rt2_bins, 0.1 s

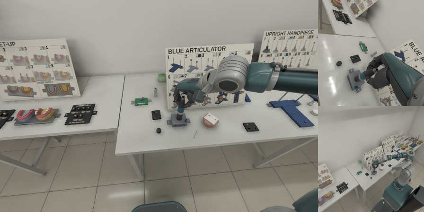R 467 -141 137, 5 3 -100, 79 61 5, 17, tips 14 31 124, 24 63 125, 5 63 125, -10 42 56, -22 42 51. Base. Head -6 49. Camera 131 -12 518, 65 -6 -75, -10 -100 0

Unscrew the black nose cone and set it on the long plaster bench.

0 128 128 128 128 128 154 249 128 128 128 128 128 128 128 128 128 128 128 128 128 128 128 128 128 128 128 128
